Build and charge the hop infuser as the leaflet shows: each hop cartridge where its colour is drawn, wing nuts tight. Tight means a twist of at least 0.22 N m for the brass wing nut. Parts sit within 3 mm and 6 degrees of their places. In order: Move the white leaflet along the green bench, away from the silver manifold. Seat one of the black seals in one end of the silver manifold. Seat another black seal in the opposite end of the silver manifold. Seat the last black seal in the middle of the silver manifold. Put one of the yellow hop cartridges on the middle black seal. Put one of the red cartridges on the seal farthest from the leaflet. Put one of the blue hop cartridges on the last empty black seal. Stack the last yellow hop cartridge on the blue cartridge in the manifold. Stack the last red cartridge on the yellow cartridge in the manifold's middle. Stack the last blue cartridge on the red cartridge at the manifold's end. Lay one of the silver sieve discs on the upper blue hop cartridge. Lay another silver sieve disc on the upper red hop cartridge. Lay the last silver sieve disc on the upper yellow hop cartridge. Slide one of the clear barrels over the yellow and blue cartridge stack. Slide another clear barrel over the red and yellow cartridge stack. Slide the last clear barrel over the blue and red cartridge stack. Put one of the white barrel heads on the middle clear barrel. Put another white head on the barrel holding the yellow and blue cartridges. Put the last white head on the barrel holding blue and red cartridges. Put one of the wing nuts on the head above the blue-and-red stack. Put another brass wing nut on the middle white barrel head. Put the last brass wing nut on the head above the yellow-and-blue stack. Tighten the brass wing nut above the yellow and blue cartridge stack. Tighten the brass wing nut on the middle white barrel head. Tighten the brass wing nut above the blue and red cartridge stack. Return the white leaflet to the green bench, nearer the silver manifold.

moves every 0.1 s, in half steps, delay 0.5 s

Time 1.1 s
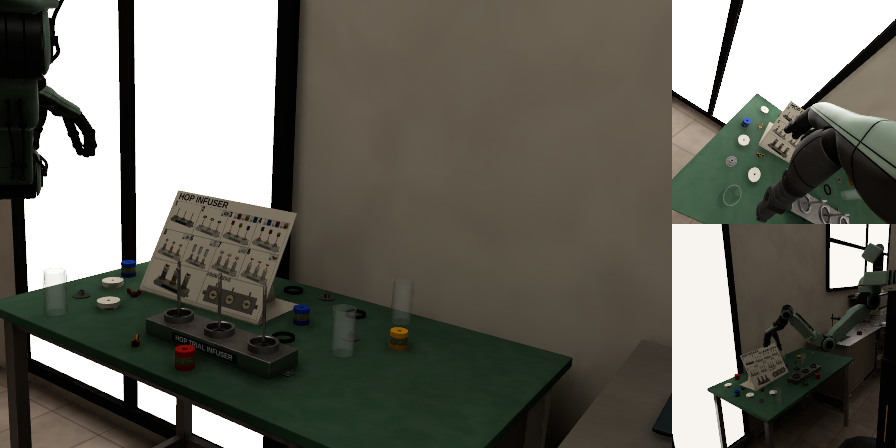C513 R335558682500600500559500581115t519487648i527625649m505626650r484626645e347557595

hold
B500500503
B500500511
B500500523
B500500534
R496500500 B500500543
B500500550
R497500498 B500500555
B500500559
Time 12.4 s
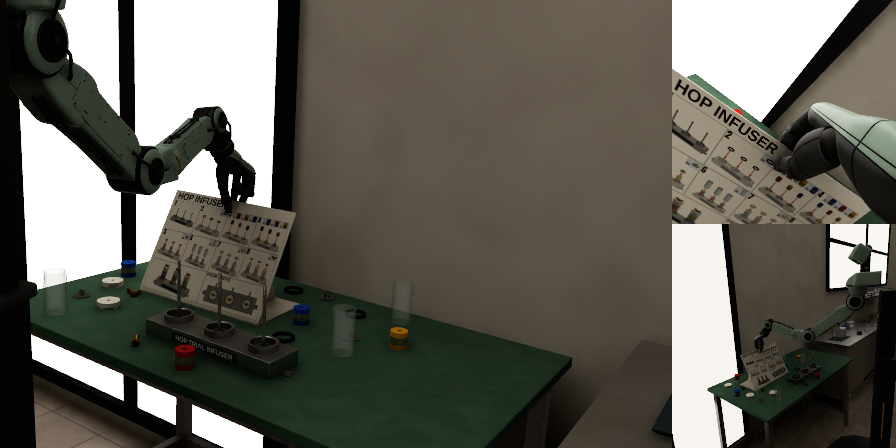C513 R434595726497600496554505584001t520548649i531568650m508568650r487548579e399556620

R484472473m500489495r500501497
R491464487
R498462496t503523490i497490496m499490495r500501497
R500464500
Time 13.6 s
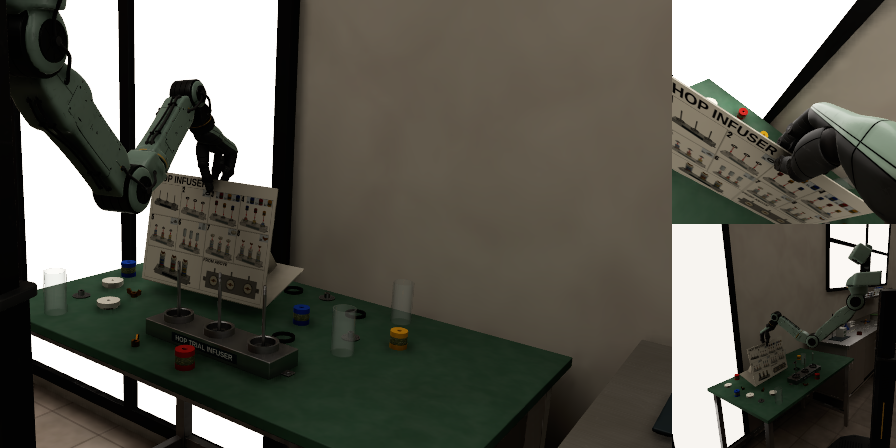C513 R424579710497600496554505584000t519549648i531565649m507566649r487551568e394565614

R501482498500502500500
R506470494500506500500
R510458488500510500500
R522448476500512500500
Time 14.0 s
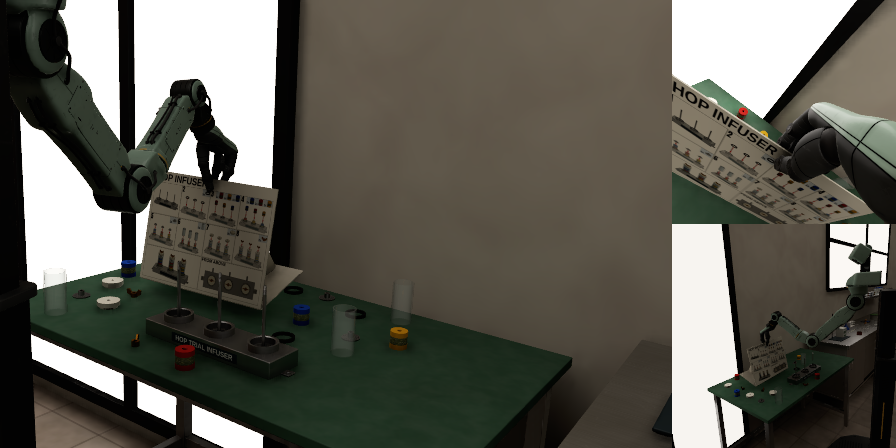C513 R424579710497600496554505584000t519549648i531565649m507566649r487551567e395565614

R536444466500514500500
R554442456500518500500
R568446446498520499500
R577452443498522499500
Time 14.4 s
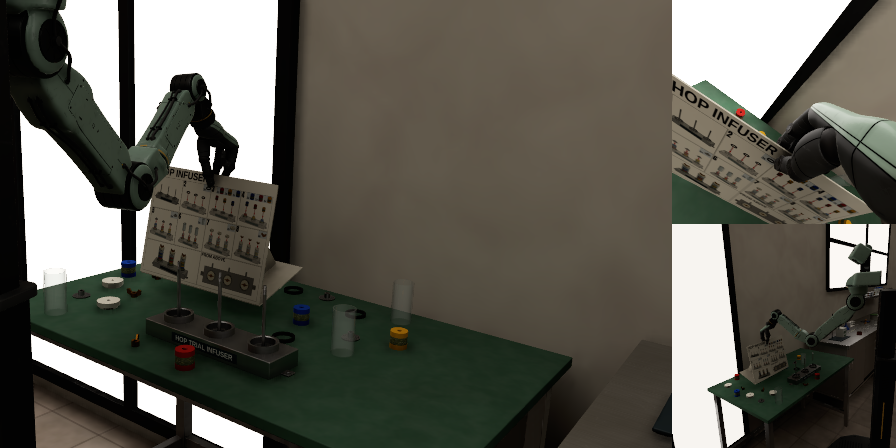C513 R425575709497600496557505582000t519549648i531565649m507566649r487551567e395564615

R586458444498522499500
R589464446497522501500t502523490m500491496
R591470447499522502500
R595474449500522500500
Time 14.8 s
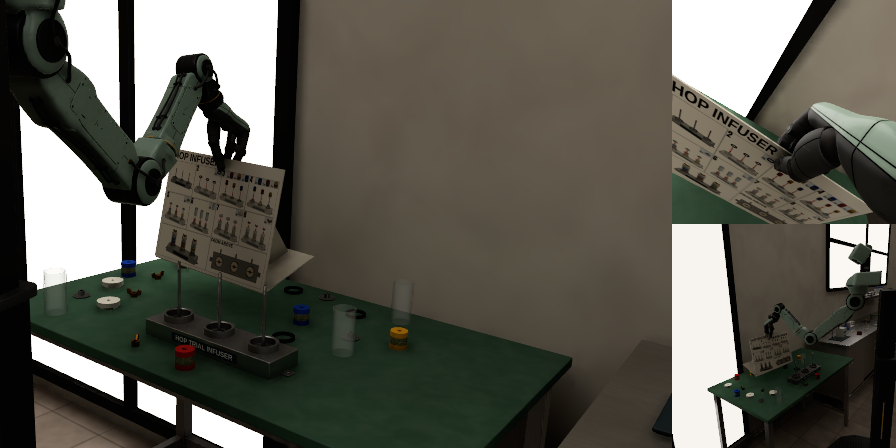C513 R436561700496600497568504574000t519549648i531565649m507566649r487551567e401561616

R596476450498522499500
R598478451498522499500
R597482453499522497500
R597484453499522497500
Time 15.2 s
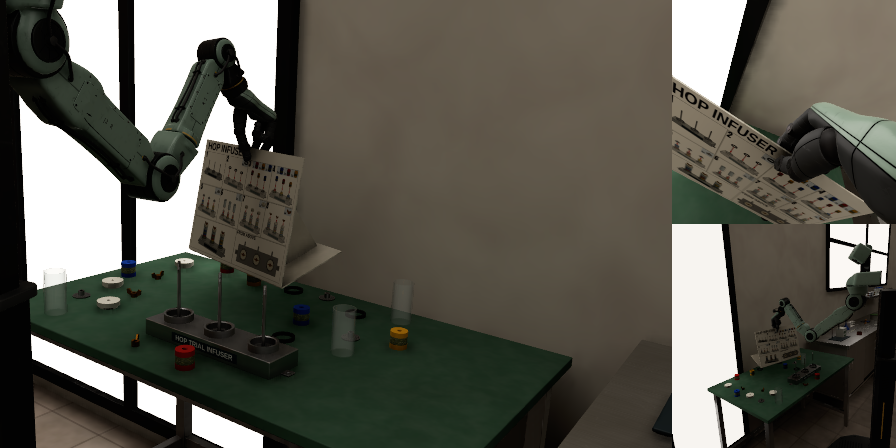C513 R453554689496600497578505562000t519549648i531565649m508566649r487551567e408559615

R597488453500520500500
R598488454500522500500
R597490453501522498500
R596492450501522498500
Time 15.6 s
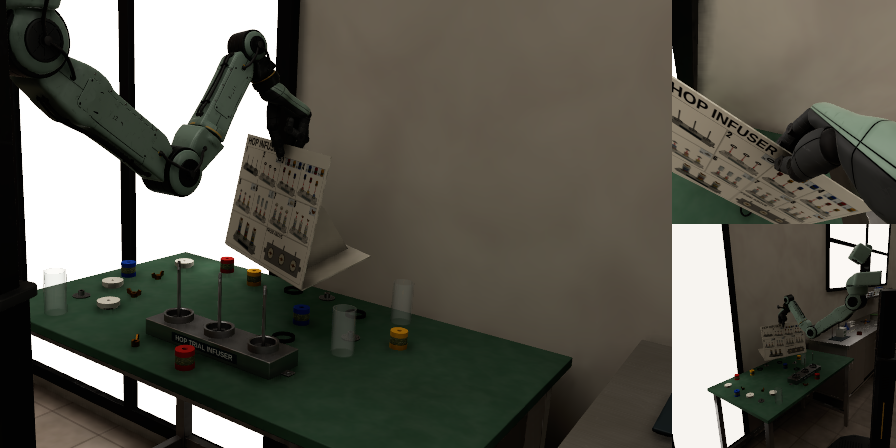C513 R475550678495600498587505548000t519549648i531565649m508566649r487551567e420555612

R596496447499522497500
R592496445499522497500
R590500441501522498500
R587502435501522498500
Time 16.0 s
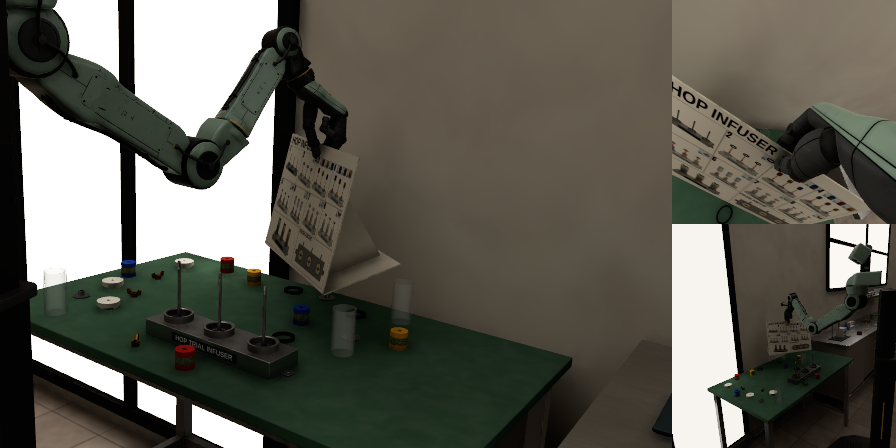C513 R497547668494600498594506533000t519549648i531565649m508566649r487551567e431549609

R581504429499522497500
R576506423499522497500
R566510416501520498500
R556514410501518498500
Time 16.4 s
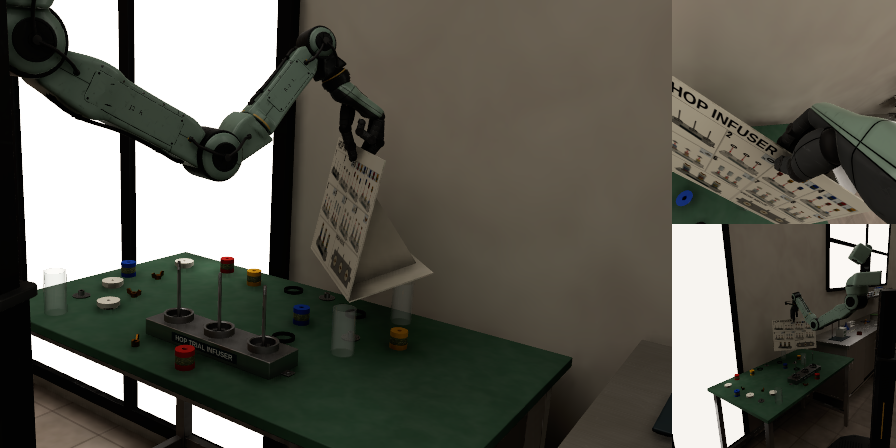C513 R518547656494600499598506517000t519549648i531565649m508566649r487551567e441544603

R544516405498514499500
R531520399498508499500
R521524397
R509528397
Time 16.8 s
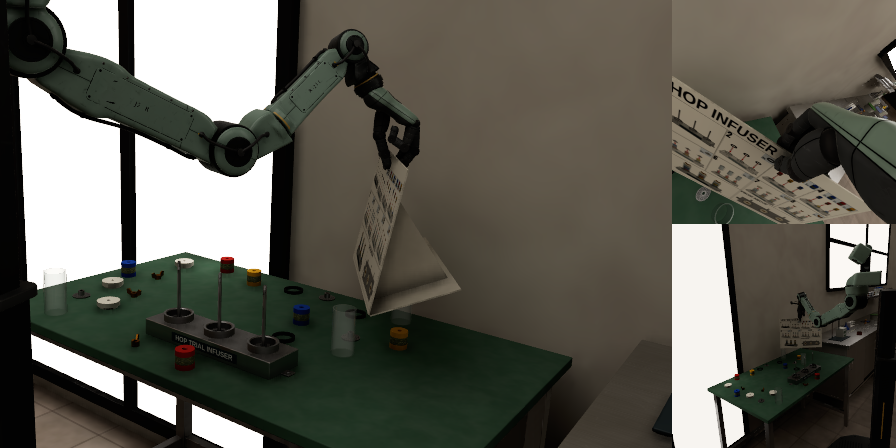C513 R536549639494600500600506500000t519549648i531565649m508566649r487551567e450540596

R500530396
R491534399
R484538402
R479544406
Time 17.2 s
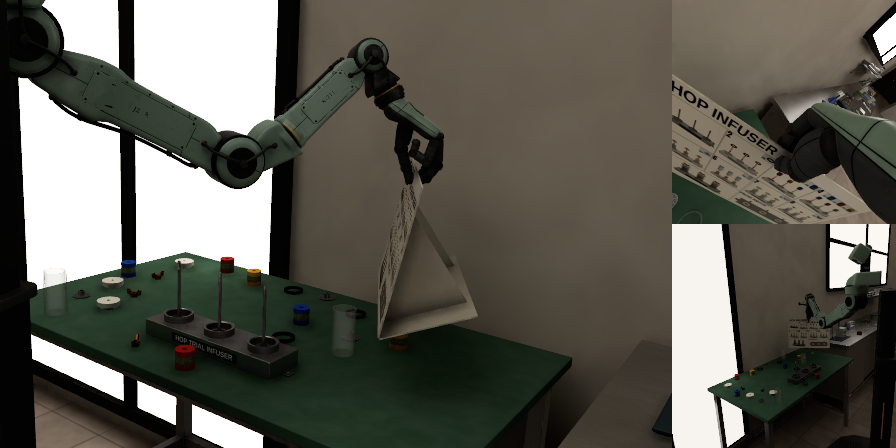C513 R545554618495600501599505491000t519549648i531565649m508566649r487551567e455543585

R480548413
R482552429
R484552447
R488550466
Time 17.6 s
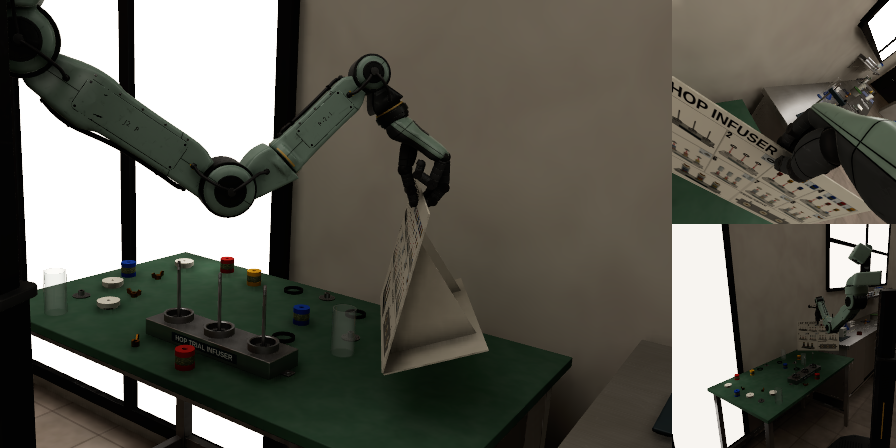C513 R545561595495600501600505492000t519549648i531565649m508566649r487551567e453554572

R492544483
R497530493
R498516499
hold
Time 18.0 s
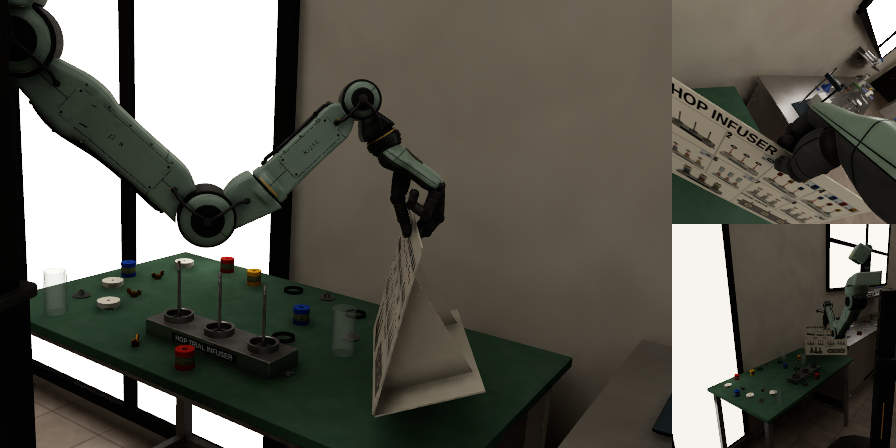C513 R540574576495600501600505492000t519549648i531565649m508566649r487551567e445567559

R500500500
R500498500
hold
hold
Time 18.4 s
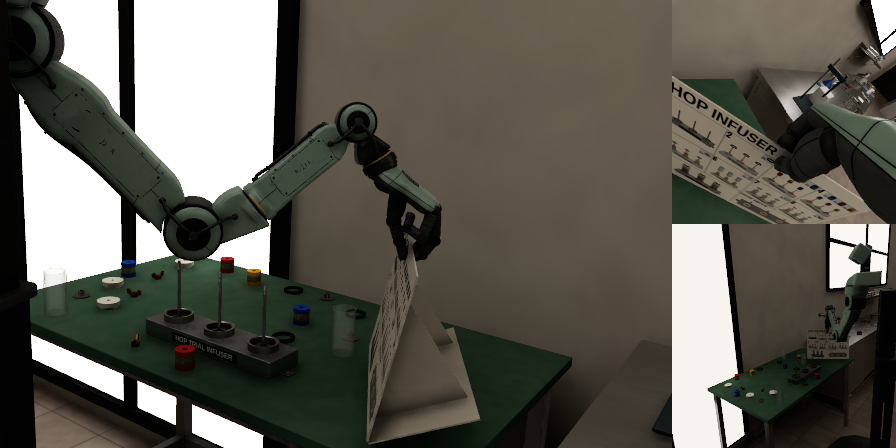C513 R539582574495600500600505492000t519549648i531565649m508566649r487551567e442571557

R500502500
R500510500
R497516501
R497520501
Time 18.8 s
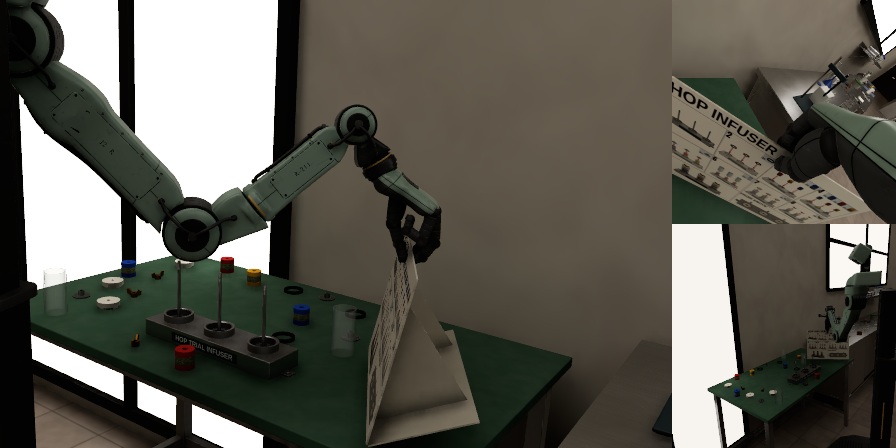C513 R539582574495600500600505492000t519549648i531565649m508566649r487551567e441571557

R503520499
R513518499
R530516498
R550516496
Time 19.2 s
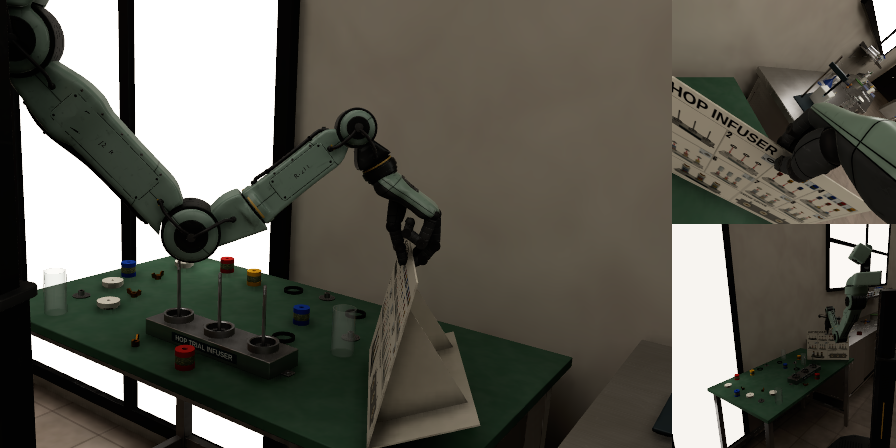C513 R539584574495600500600505492000t519549648i531565649m508566649r487551567e441571557

R560520496
R561524494
R554526494
R544524495
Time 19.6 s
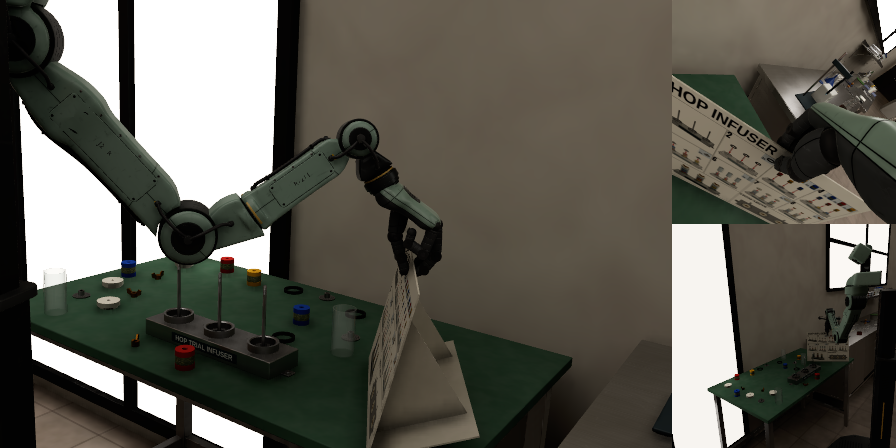C513 R541589574495600500599505492000t519549648i531565649m508566649r487551567e440572556

R528518497
R514512497
Rt501522491i497487495
hold
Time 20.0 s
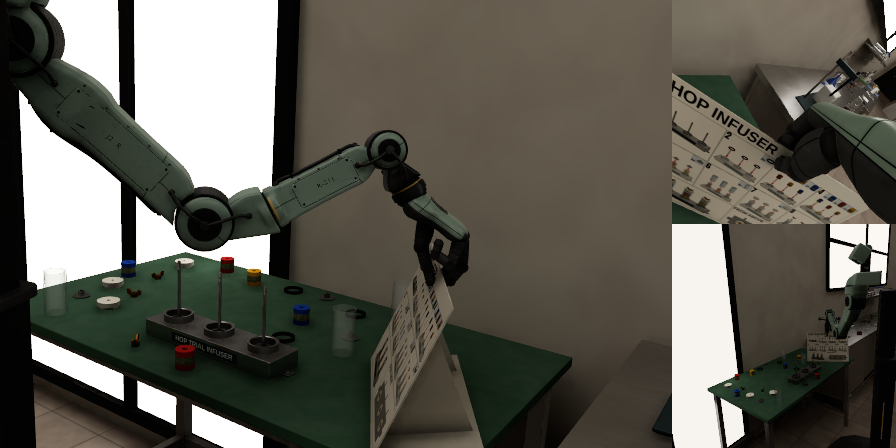C513 R554593573494600500599506492000t519549648i531566650m508567650r487551567e447566556

hold
hold
R500504500t501516493i498490496m499492496
Rt500506498i500497499m500497499
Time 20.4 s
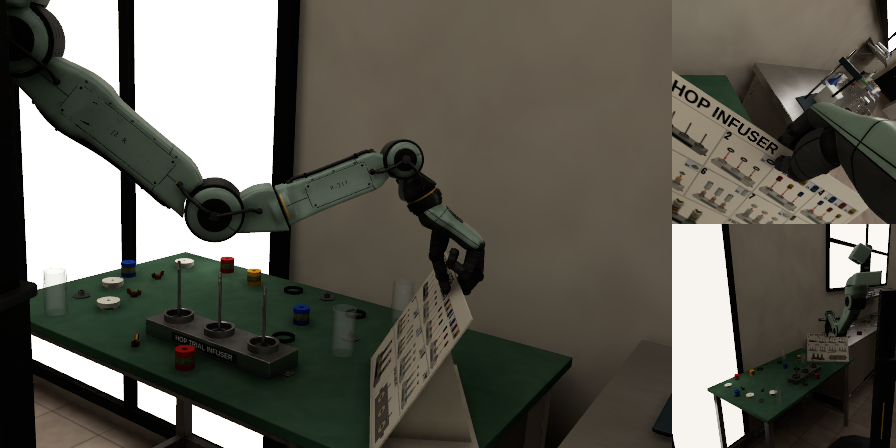C513 R560596572494600500599506492000t519550648i531566650m508567650r487551567e451561556

Rt500499500i500501500m501500500
Rm500501500
Rt500499500
Rt500499500i500500499m499501500
Rt500497500i500502500m500502500
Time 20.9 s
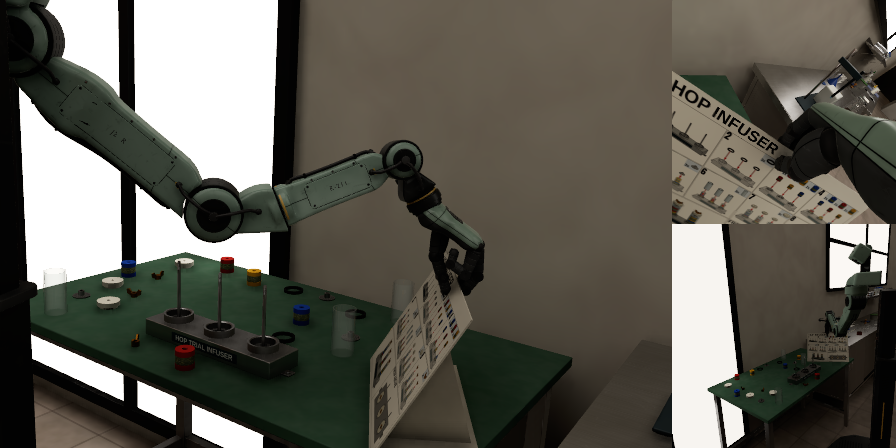C513 R560596572495600500599505492000t519550648i530567650m508567650r487551567e451562556

Rt500491500i500507500m500506499r500499503
Rt501486500i500510500m500509499r500499506
Rt501486501i500511500m500510500r500499506
Rt500489501i500509500m500509500r500499507
Ri500505500m500505500r500499506
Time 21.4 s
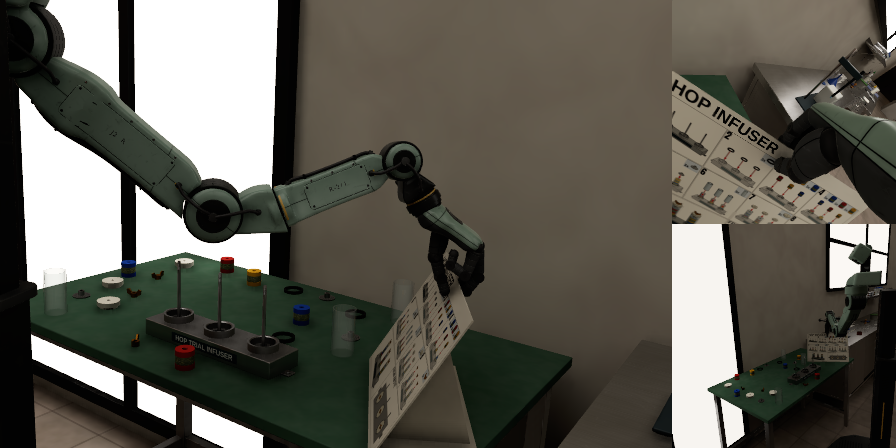C513 R560597572495600500600505492003t519548648i530569650m508570651r487551567e451562556

Rr500498505
Rt500499500r500499503
hold
hold
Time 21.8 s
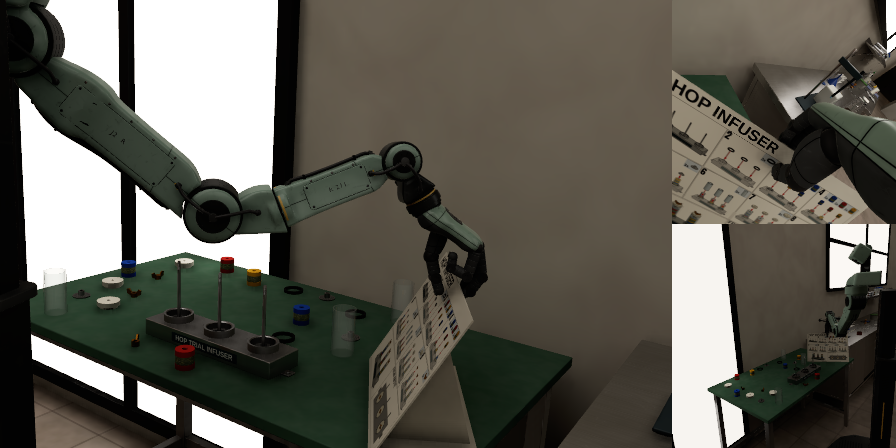C513 R560597572495600500600505492028t520533648i531580650m508580650r487550573e451562556

hold
R500498500
R503494499
R507486500
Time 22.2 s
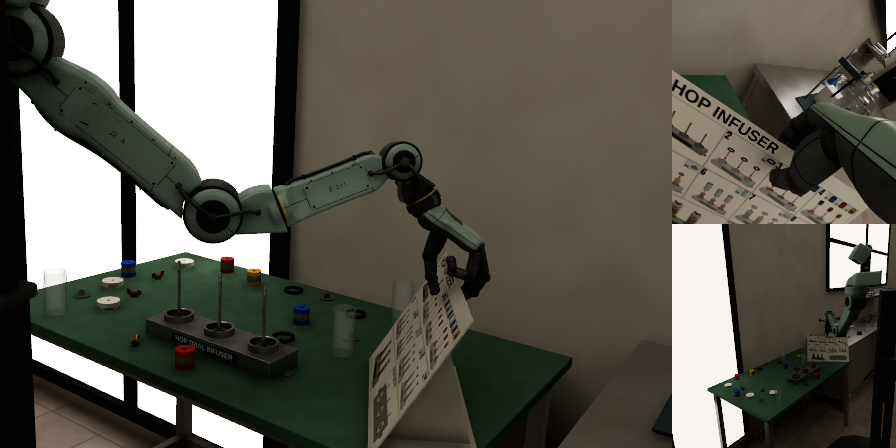C513 R560597572495600500600505492035t519529649i531583650m508583650r487548579e451562556

R512478500
R517470499
R520464499
R513464499
R499468502503502499500
R481466514504506498500
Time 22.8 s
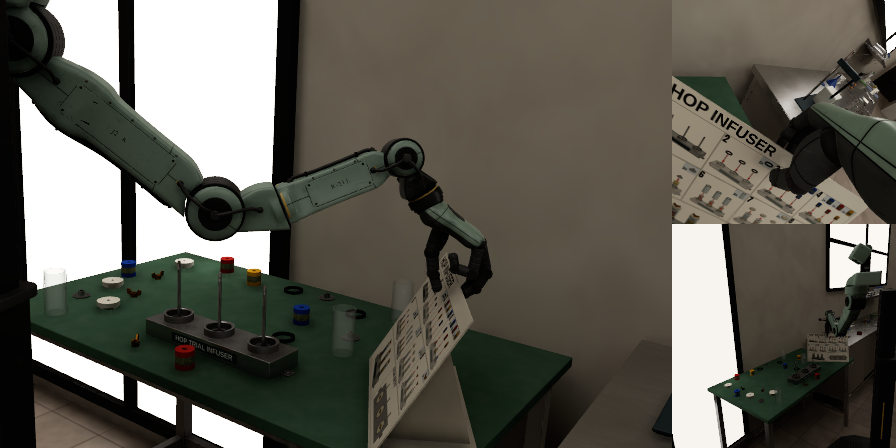C513 R561595572495600500600505492035t519529649i531583650m508583650r487548579e452561556

R464468529503510499500
R447492549503512499500
R434520562506514499500
R428540563506516499500
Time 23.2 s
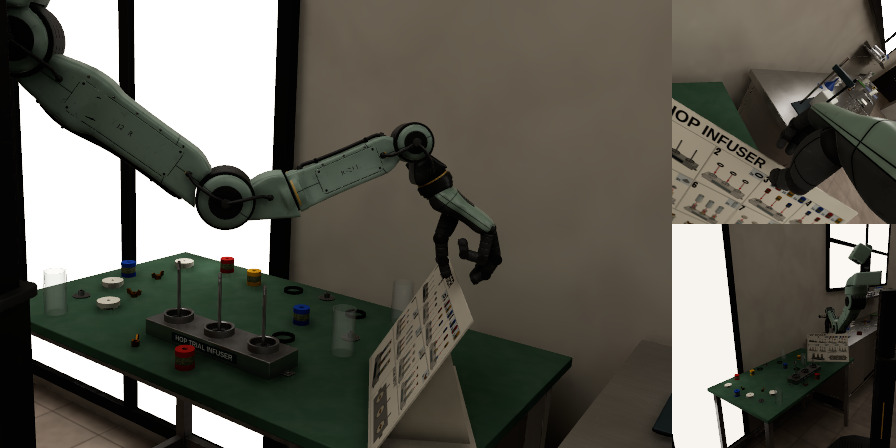C513 R564587572495600501599505491035t519529649i531583650m508583650r487548579e456556556

R430550562506516499500
R432558561507516500500
R434562558507514500500
R438566555506514499500
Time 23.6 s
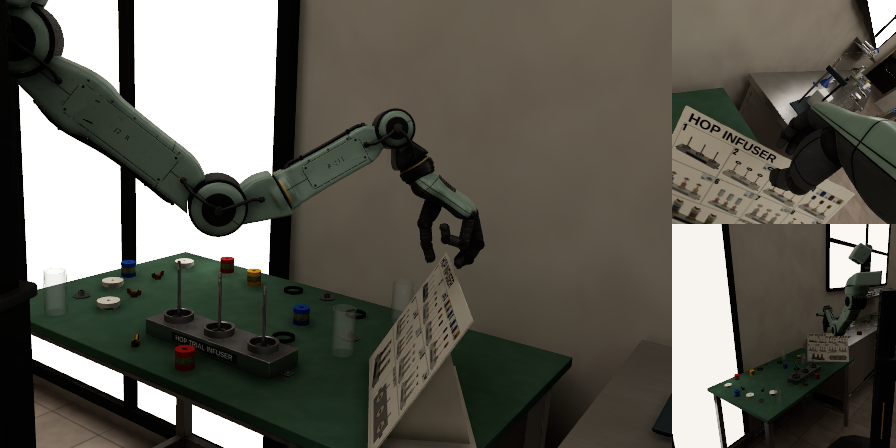C513 R555583580497600504599504484035t519529649i531583650m508583650r487548579e452560560

R440570552506516499500
R443574552507516497500
R446574546507514497500
R454574539505512496500
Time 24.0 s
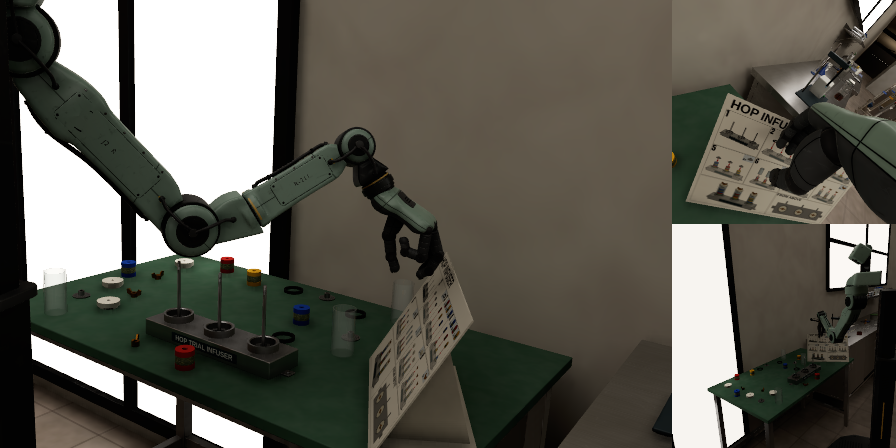C513 R539596595500599510595503470035t519529649i531583650m508583650r487548579e435574566

R464570529504512498500
R478554519503510499500
R492534509503506499500
R498516503
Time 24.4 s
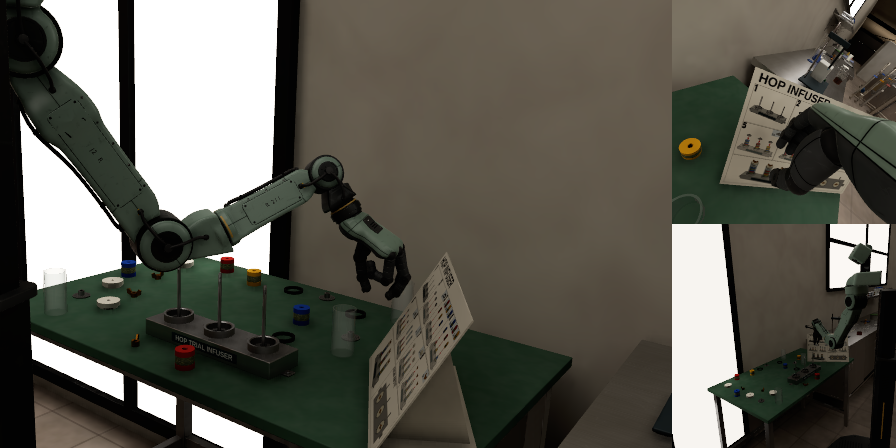C513 R528611606503599514592503460035t519529649i531583650m508583650r487548579e425580568

R500504500
hold
hold
Rt500499500i500502501m500499500
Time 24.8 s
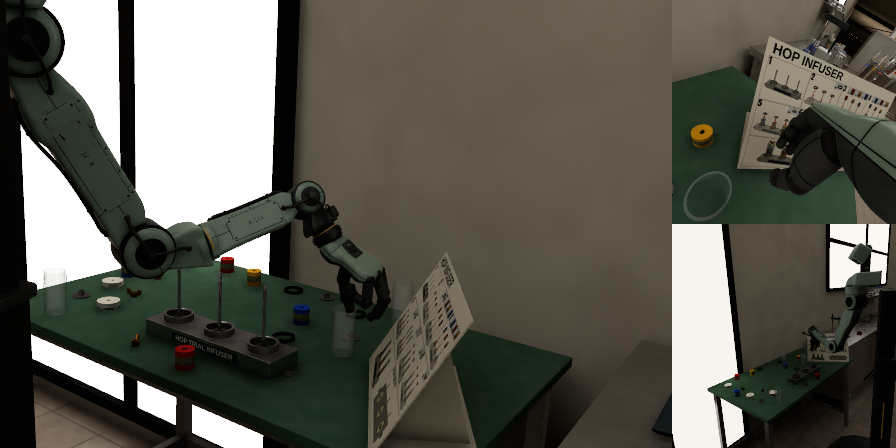C513 R521624611506599516588502453035t519529649i531583650m508583650r487548579e417584568

Rt500490502i498512503m499491496
Rt500475502i496526502m498474474
Rt500465499i493532499m499473456
Rt501468497i494529496m503484452
Ri493517496m502494470
Rm500499486
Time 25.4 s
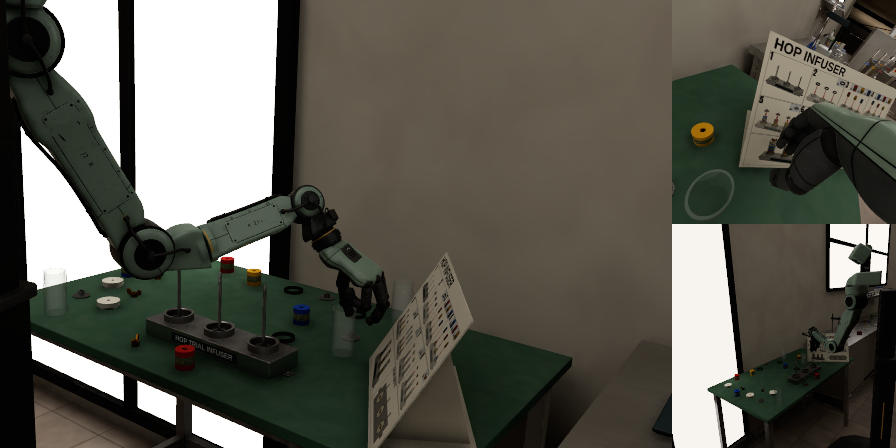C513 R521625612506598517588502453035t519529649i531584650m508583650r487548579e416584568

Rm500498493
Rt500499500
R497494501t500507501i500497501
R493482503501502498500t500511501i500493501
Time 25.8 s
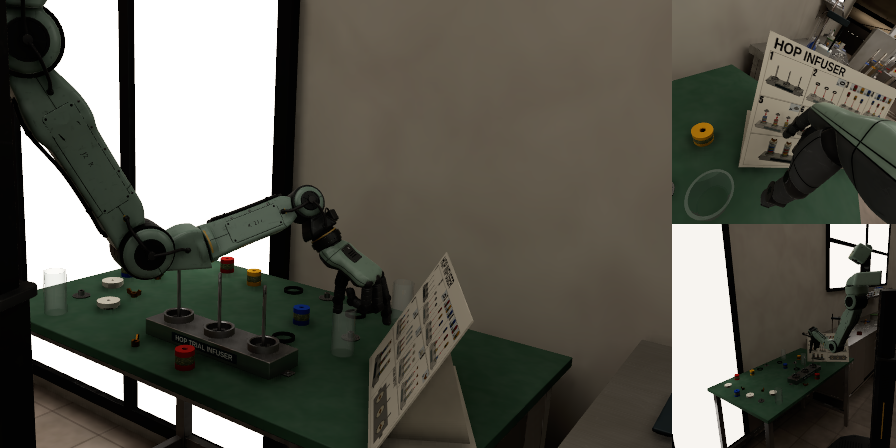C513 R521625611506598517588502453072t519495649i524618651m508554606r487548579e416584568

R479478518502508497500t500513501i500490501
R459482538504512498500i500490500
R439496554505514496500t500507500i500493499
R428512563505516496500i500494499
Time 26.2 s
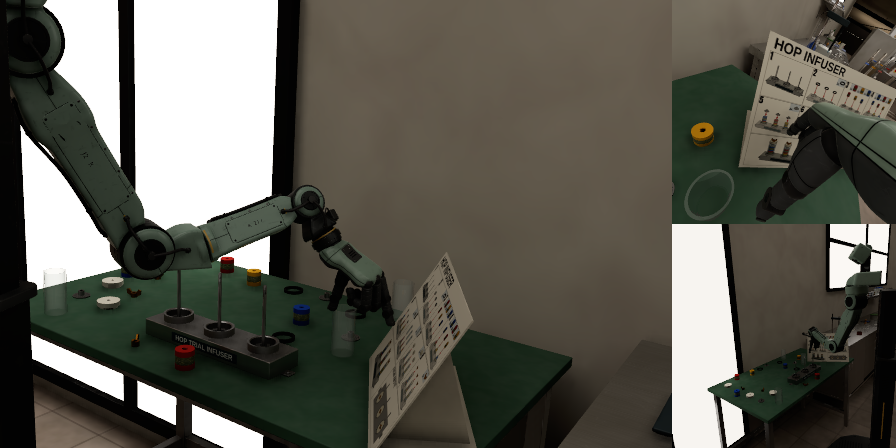C513 R521625611506598517588502453082t520487647i520624649m508553590r487548579e416584568

R424526567505518496500t499502498i499492500
R425534568505518496500t499504500i499490496
R427542565505518496500t500507500i500489490
R428546563505516496500t500509496i500495493
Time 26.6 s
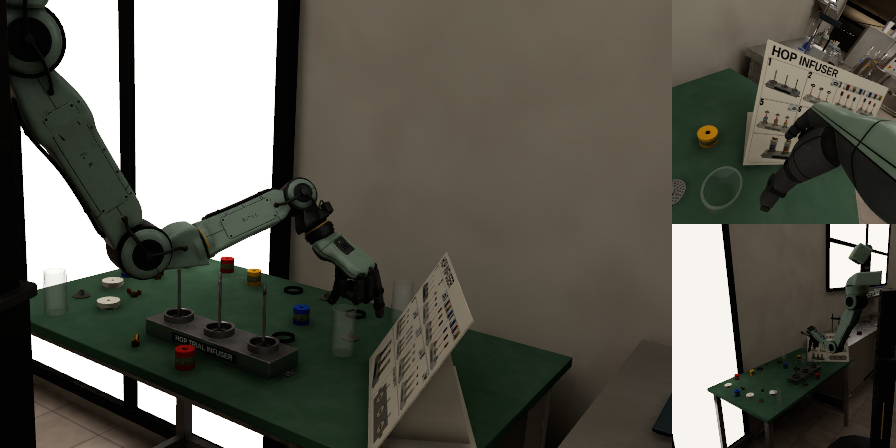C513 R516621616509598518586502448063t520500650i520612651m508552590r487548579e414585570

R430550562506516494500t501511489i501497492
R432554561506518494500t501508493i500498499
R439556554505516496500t500506503i501491496m500500497r500500498
R450560544503514495500t500498502i501499497m500501500r500500501
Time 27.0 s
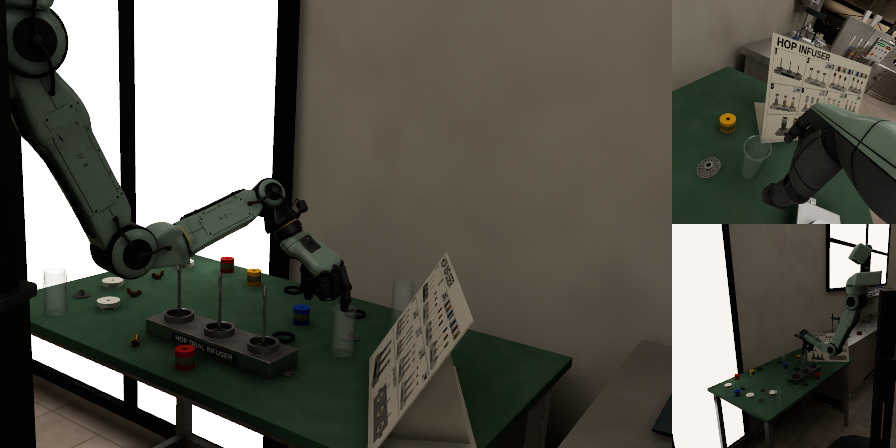C513 R500626630515597520578501437053t519505649i519602649m508552590r487548579e406586574

R467552529502512497500t500501494i500502499m500500501r500500501
R485540512t500507494i500498501m500500499r500500499
R498522503t499498497i500502499m500500501r499500500
Rt500499498i500501500r499500500
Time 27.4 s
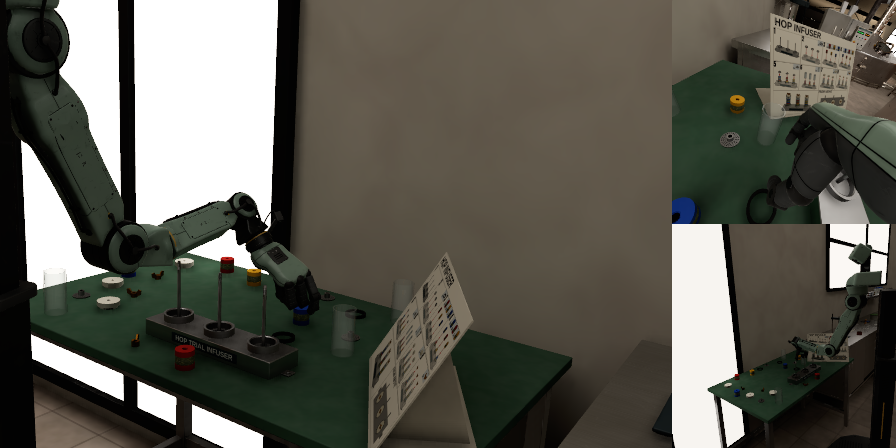C513 R485637644523595522568500427037t520517641i520595639m508552590r487548579e400586580

Rt500503499i501496499m500500499r500500499
R500500500t500499498i500501500m500500501r501500501
R500502500t500499497m500500501
Rm500500501r500500501
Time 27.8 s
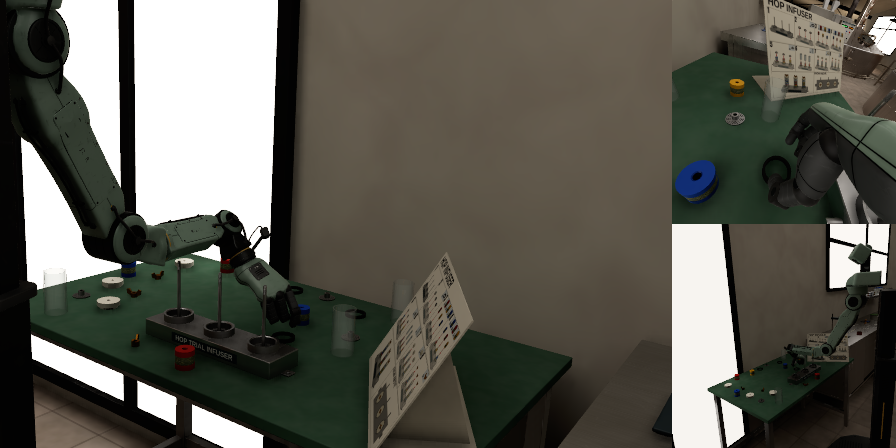C513 R478648651528594521562499422033t521520639i520593638m508552589r487548580e399584586

hold
Rt500499500
hold
hold
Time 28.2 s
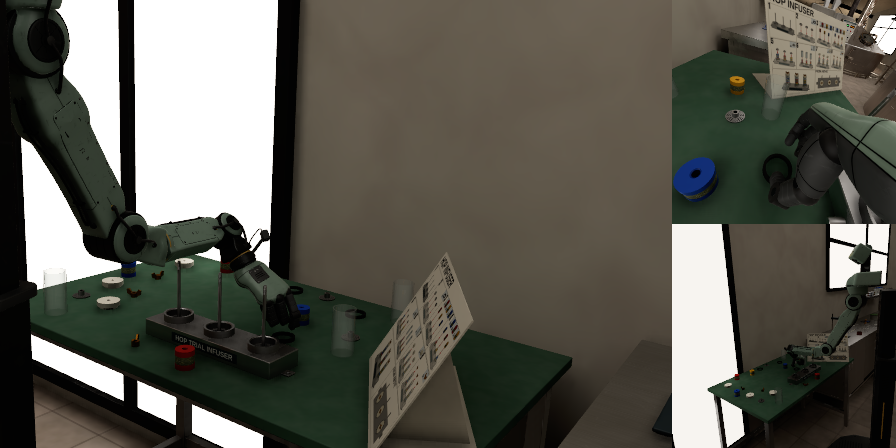C513 R478649651527594521562499422030t520522638i521590637m508553589r487548579e399583586

R501514503
R501528503
R501534503
R501534503503500499500
R499524502
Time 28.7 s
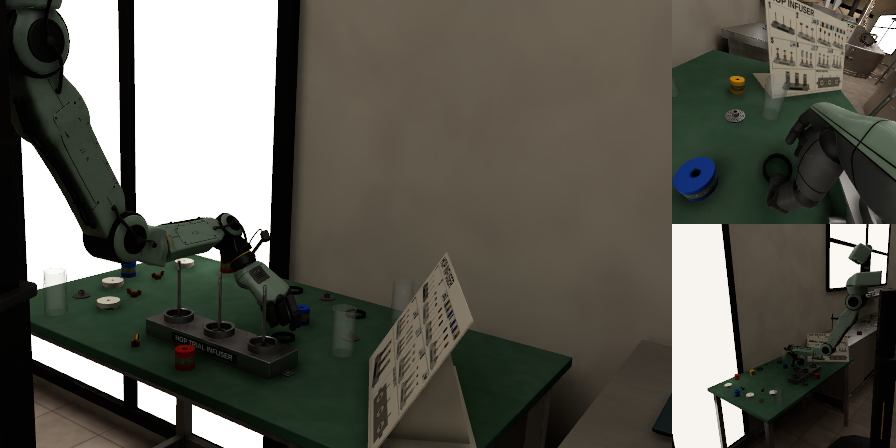C513 R478649651527594521562499422035t520519635i521594637m508553590r487548580e399583586

R498514499
hold
hold
hold
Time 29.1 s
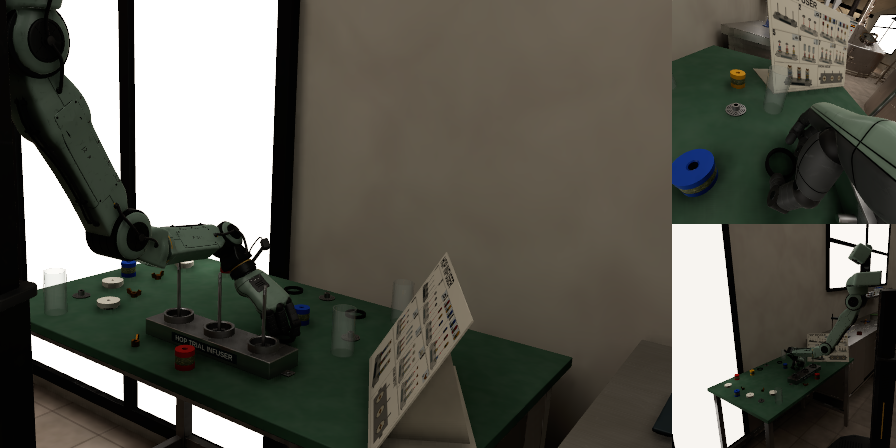C513 R478656652527594521562499422035t520518635i521594637m508553590r487548580e400582588

R500508500t501504494i501497494
R500510500t501505493i501496493
R500510500t501505495i501496495
R500506500t500500502i500500501
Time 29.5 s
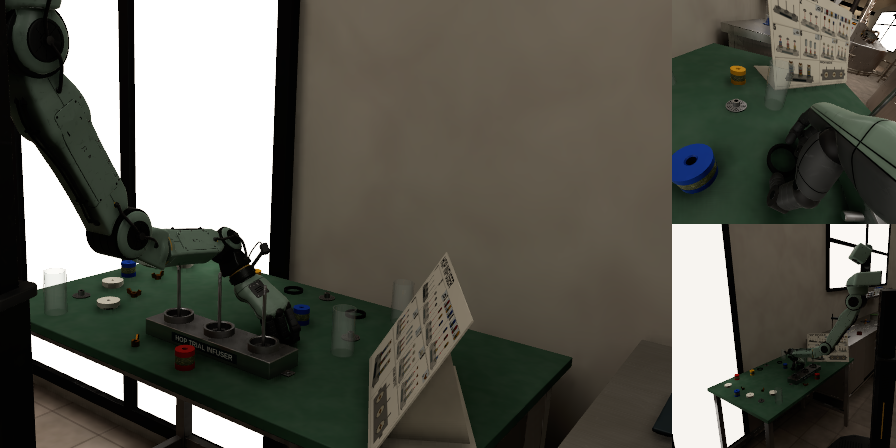C513 R478658652527594522562500422035t521519635i521594637m508553590r487548580e400582588

Rt499499503i500499502m500500498r500500498
R498504499t499500501i500499500m500500496r500500497
Rr500500497
Ri500499499m500500497r500501497
hold
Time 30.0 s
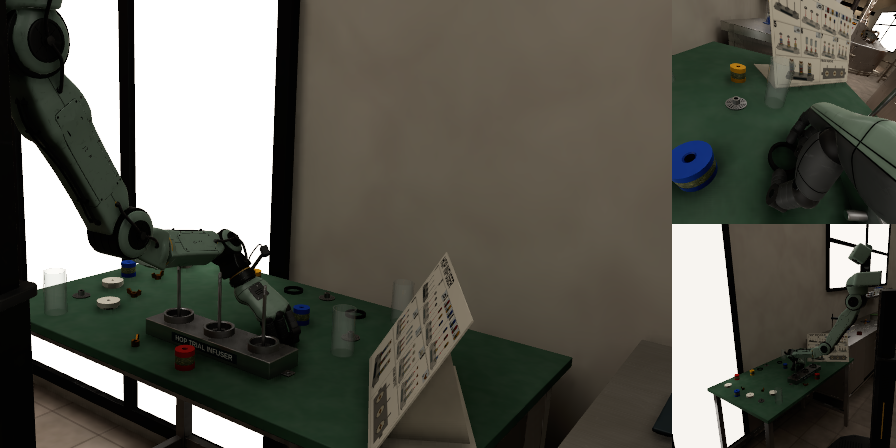C513 R478660652527594522562500422030t522523629i522591631m508553590r487548580e400582589

R499504497
hold
hold
hold
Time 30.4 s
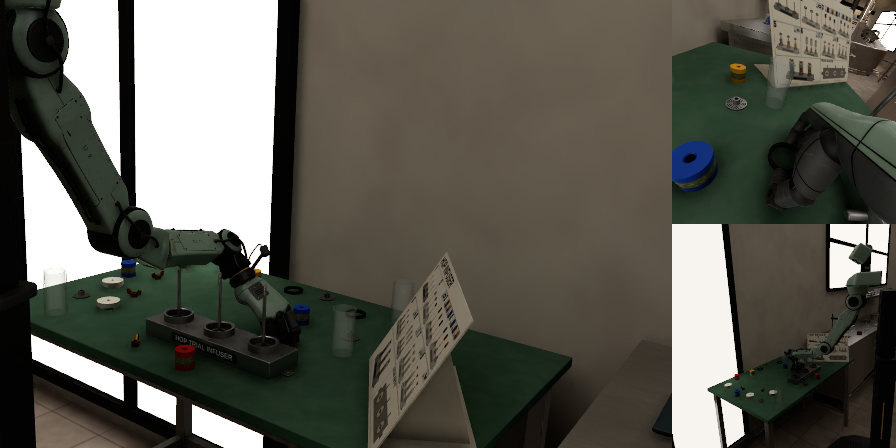C513 R478659652527594522562500422029t522523630i522590631m508553586r487548577e401582589

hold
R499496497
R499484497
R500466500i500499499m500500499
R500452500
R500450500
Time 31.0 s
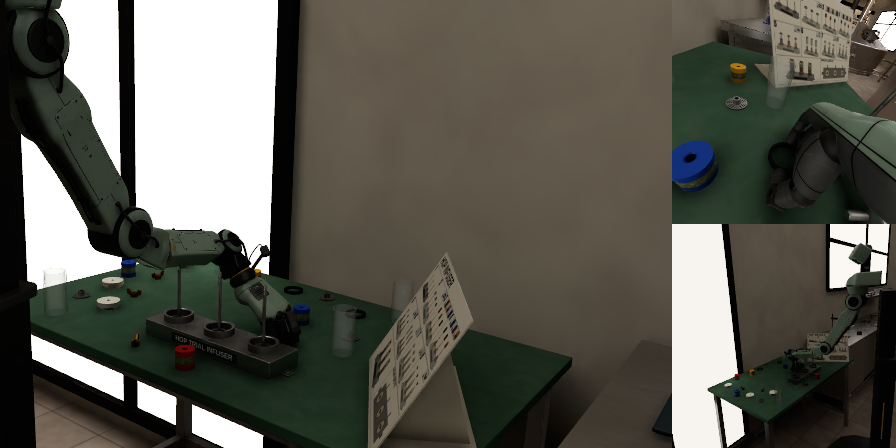C513 R478659652527594522562500422029t522523630i522589631m508553585r487549575e401582589

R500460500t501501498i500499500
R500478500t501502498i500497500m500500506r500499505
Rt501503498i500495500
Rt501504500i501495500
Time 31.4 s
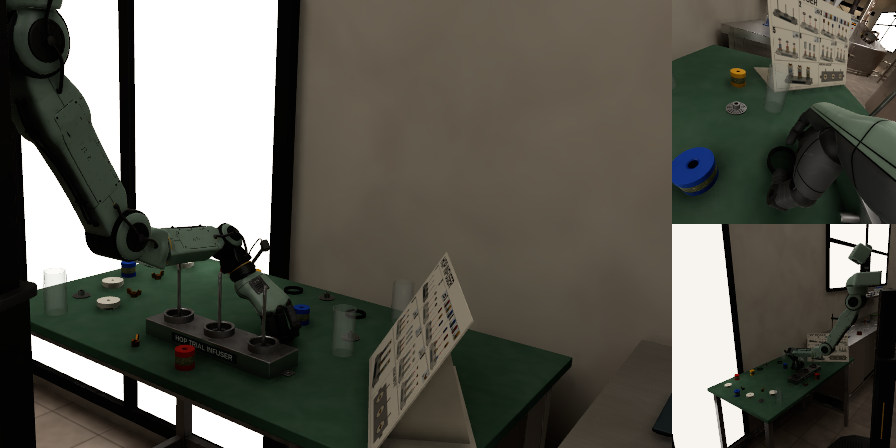C513 R478654652527594522562500422028t521523631i522589631m508553584r487549575e400583588

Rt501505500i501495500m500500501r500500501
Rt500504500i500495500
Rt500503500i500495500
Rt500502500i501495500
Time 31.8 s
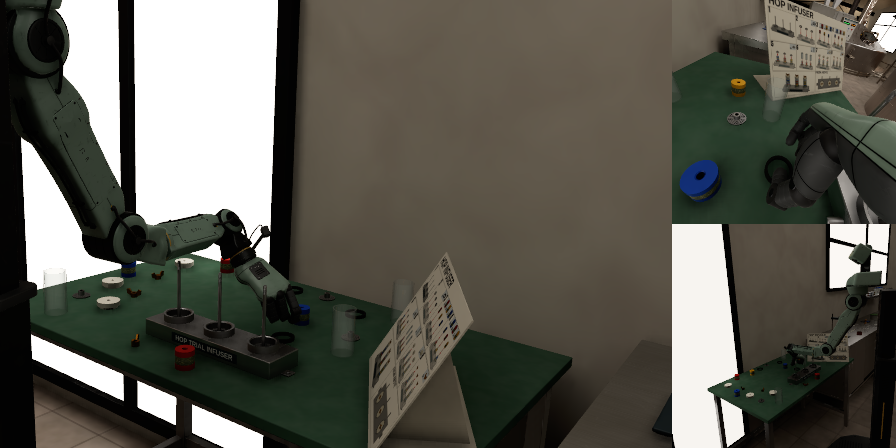C513 R478647652527594522562500422025t522525629i522586630m508552589r487548579e399584586

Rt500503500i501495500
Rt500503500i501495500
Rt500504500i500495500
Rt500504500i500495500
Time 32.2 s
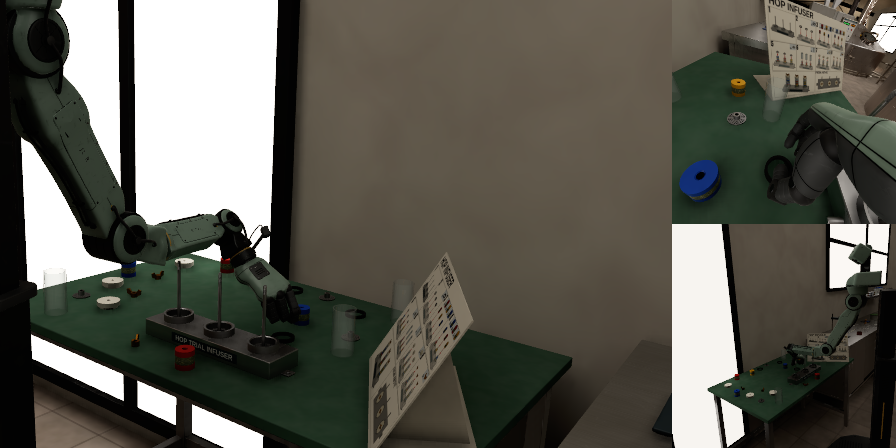C513 R478647652527594522562500422017t522530629i523580630m508552590r487548580e399584586

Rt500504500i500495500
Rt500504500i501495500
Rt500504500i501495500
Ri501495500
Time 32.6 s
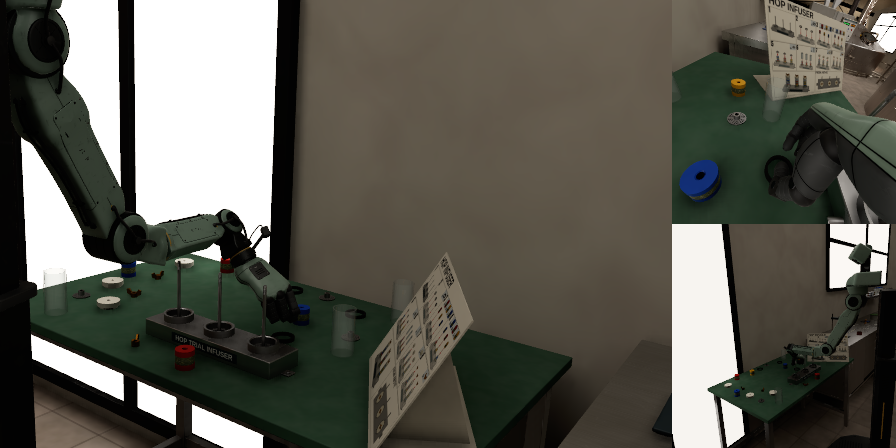C513 R478647652527594522562500422011t522533629i524574631m508552590r487548580e399584586

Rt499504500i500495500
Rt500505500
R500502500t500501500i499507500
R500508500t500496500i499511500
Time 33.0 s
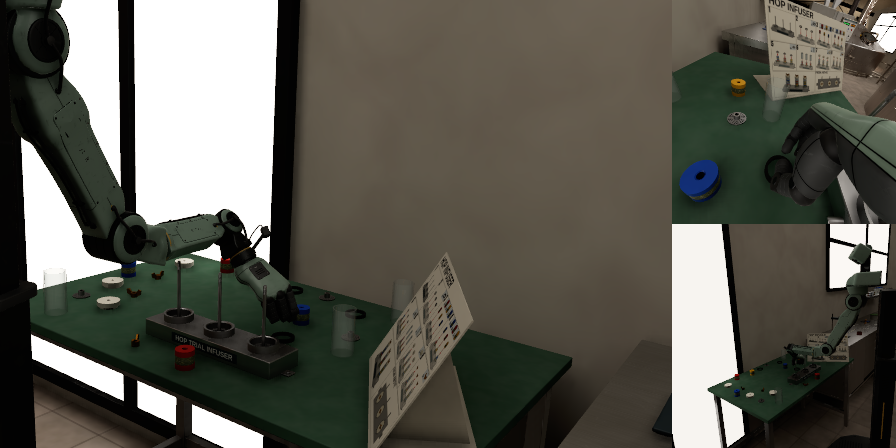C513 R478647652527594522562500422002t523539629i525567631m508552590r487548580e399584586

R498514499t500492500i498514500
R498516499t500490500i498512500
R498514499t500489500i498511500
R500508500t500488500i499511499
